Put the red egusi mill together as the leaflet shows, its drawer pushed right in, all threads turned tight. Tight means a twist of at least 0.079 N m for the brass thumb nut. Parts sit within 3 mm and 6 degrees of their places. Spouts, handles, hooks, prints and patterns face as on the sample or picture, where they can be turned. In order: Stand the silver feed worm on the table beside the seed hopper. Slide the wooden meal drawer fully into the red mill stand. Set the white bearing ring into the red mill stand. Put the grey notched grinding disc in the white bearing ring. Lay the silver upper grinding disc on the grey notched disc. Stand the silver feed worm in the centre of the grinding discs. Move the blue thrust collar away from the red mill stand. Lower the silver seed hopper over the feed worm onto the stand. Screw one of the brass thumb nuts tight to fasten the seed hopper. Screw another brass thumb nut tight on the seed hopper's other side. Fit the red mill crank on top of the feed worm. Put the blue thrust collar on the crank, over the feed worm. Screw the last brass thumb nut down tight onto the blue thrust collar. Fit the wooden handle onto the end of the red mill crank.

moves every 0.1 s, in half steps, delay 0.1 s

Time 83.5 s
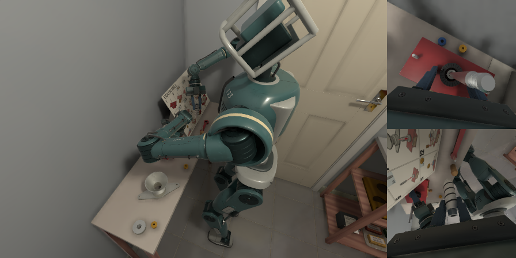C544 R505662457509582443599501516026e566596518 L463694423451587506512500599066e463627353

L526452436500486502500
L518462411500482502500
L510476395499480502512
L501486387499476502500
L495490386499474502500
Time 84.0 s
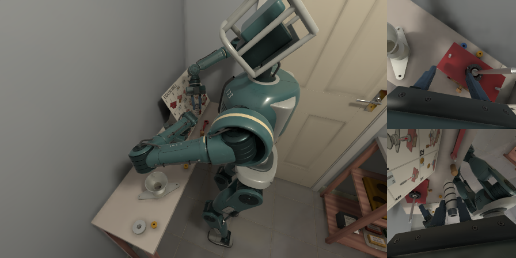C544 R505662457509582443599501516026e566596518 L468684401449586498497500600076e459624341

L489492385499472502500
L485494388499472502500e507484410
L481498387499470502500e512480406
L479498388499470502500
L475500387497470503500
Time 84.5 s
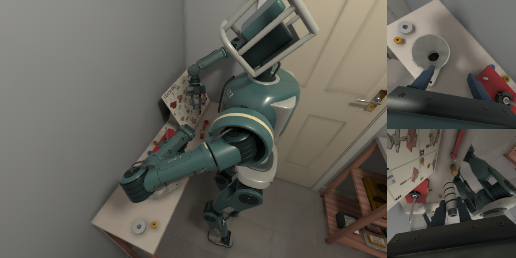C544 R505662457509582443599501516026e566595518 L464683370450585484470500595078e461621315

L471502390497470503500
L467504391499470502500
L466504393499472502500
L463506396499474502500
L459508397499474502500
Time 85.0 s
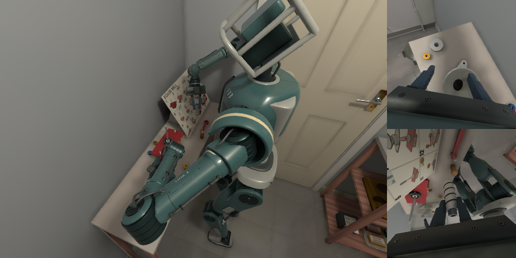C544 R505662457509582443599501516026e566596518 L456683340454584470445500584078e472614288

L455512400496476501500
L452518405496480501500
L454534419499482502500
L462550435500486502500e510496491
L478556462500492500500
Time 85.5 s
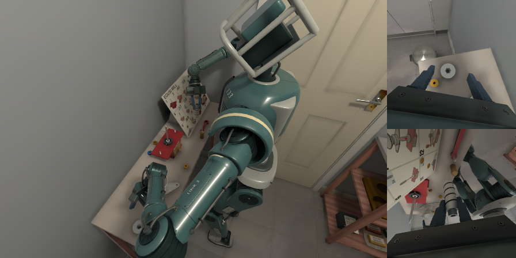C544 R505662457508582443599501516026e566596518 L444690315460582460429501571078e484609274

L493550489
L500536502
L500518502
hold
hold
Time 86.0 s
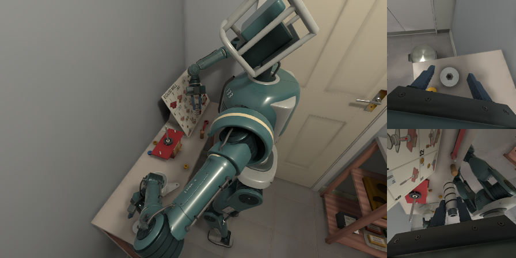C544 R505662457509582443599501516026e565595518 L442700312461582459428501569078e482611276

hold
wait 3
L500514500500502502500
L500530500500504502500
L500538500
L500540500
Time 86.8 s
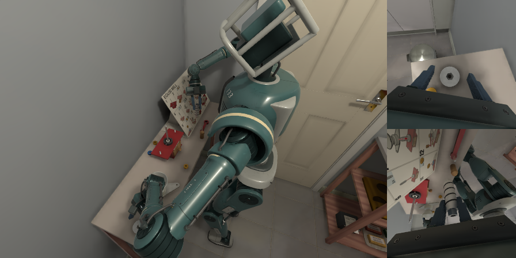C544 R505662457509582443599501516026e565595518 L442703312460582460429500570078e482613277

L500532500
L500522500
L500510500
hold
hold
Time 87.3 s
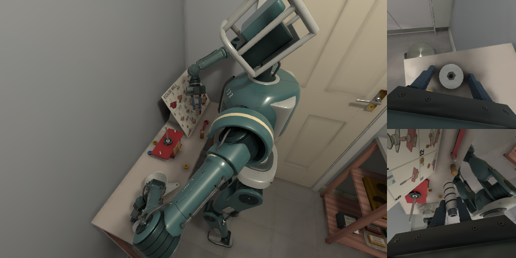C544 R505662457509582443599501516026e565595518 L442710312460582460429500571078e480616280

L500500500500500500471
hold
hold
hold
hold
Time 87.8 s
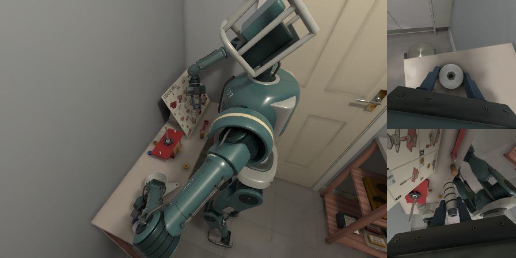C544 R505662457509582443599501516026e565595518 L442710312460582460429500571054e480616280

hold
hold
L500500500500500500493
L500500500500500500504
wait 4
L500482502
L501462506500502500500
L502438516500508500500
L504418532500516500500
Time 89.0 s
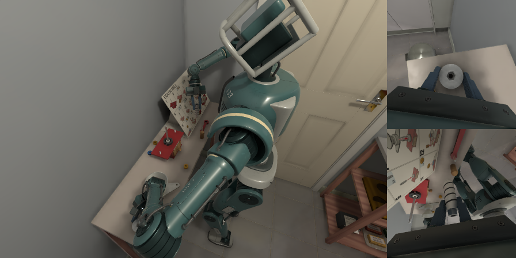C544 R505662457509582443599501516026e565595518 L442705313459582460430500572053e481614279

L505414546500526500500
L505422556500534500500
L505434563498536500500
L504442567498536500500e488488509
L504450569500536500500e484488512
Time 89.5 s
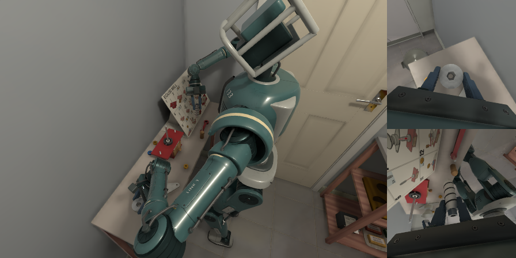C544 R505662457509582443599501516026e565595518 L444683329449582475456500590053e482608276

L502456569500536500500e482490512
L500460570500536500500
L498464570500536500500
L496466571502538501500
L496470571502538500500
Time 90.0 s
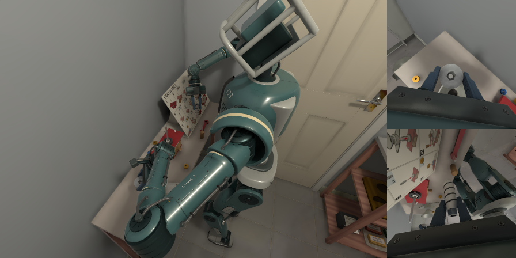C544 R505662457509582443599501516026e566596518 L444673347444582492486500599053e478606279

L498472570500536500500
L501474572500536500500
L507474570500538500500
L510476568500538500500
L515478564500536502500e479488526
